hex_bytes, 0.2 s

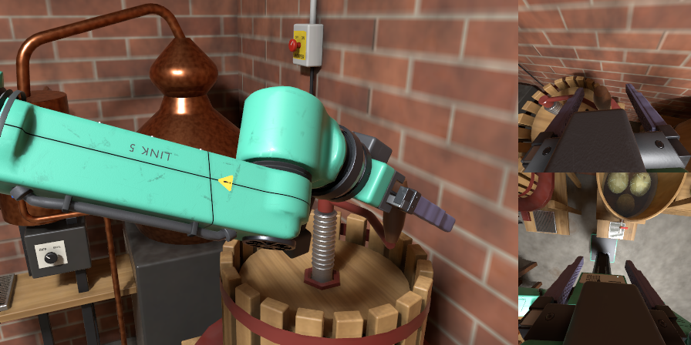R 21 44 -74, 0 100 0, 37 0 -93, 80. L 173 212 460, 68 52 51, 60 0 -80, 80. Camera 1427, 0 34 94, 100 0 0

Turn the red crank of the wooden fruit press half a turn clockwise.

8047FE8018008008000008018037EF800800800000
